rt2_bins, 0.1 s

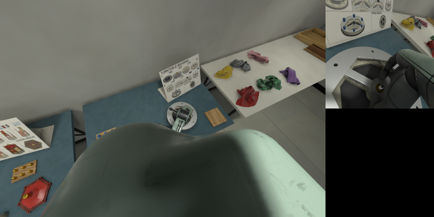R 351 -359 821, 6 9 -99, 38 -92 -6, 24, tips 23 25 131, 25 82 132, 8 54 76, -14 52 68. Base. Camera 86 -29 1678, 41 -22 -89, -47 -88 0

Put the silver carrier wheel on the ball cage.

0 128 128 129 128 128 128 197 128 127 128 128 129 128 128 128 128 128 128 128 128 128 128
